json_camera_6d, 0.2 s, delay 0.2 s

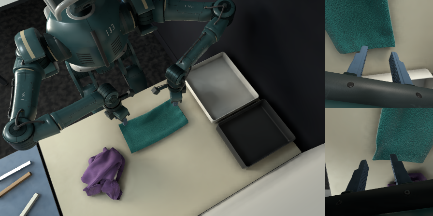R -182 50 1040, 8 50 86, 76 53 -37, 42. L 55 -41 1073, 3 40 91, -9 -91 40, 42. Base. Camera 1807, -2 -40 -92
{"right": {"position": [-0.182, 0.050, 1.040], "rotation": [0.640, -0.690, 0.338, 0.764, 0.526, -0.372], "gripper": 0.042}, "left": {"position": [0.055, -0.041, 1.073], "rotation": [-0.995, 0.098, -0.014, -0.095, -0.909, 0.405], "gripper": 0.042}, "base": [0.000, 0.000, 0.000]}

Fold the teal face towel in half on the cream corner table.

{"right": {"position": [-0.173, 0.045, 1.039], "rotation": [0.410, -0.806, 0.427, 0.909, 0.320, -0.268], "gripper": 0.042}, "left": {"position": [0.064, -0.022, 1.059], "rotation": [-0.984, -0.160, 0.074, 0.176, -0.912, 0.372], "gripper": 0.042}, "base": [0.000, 0.000, 0.000]}
